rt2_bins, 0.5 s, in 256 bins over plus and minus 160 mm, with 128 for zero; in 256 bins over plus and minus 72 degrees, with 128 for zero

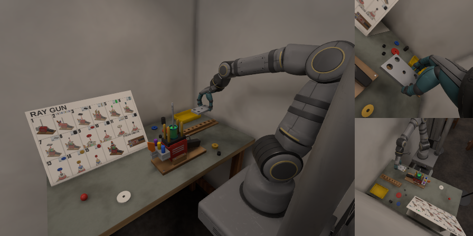R 438 -100 197, 1 -1 -100, 100 -1 1, 47, tips 13 8 104, 20 68 105, 5 68 105. Base. Camera -79 437 507, 73 -52 -45, -59 -80 -3

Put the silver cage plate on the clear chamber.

0 120 212 199 129 129 128 153 128 128 128 128 128 128 128 128 128 128 128 128
